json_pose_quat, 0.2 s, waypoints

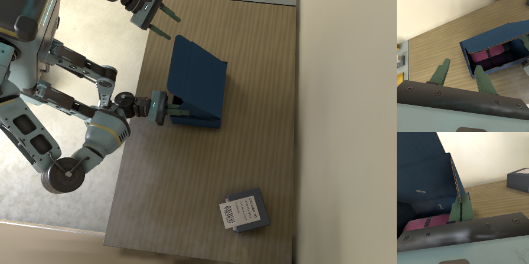R 578 -192 114, 100 1 3, 1 -100 1, 2. L 503 44 232, 77 -8 -64, -40 -83 -38, 54. Base. Camera 667 -548 986, -4 31 -95, 99 13 0
{"right": {"position": [0.578, -0.192, 0.114], "rotation": [0.001, -0.695, -0.007, -0.719], "gripper": 0.002}, "left": {"position": [0.503, 0.044, 0.232], "rotation": [0.085, -0.862, 0.275, -0.416], "gripper": 0.054}, "base": [0.000, 0.000, 0.000]}

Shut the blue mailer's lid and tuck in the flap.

{"right": {"rotation": [0.000, -0.691, -0.006, -0.723], "gripper": 0.000}, "left": {"position": [0.515, 0.036, 0.254], "rotation": [0.108, -0.848, 0.347, -0.386]}}
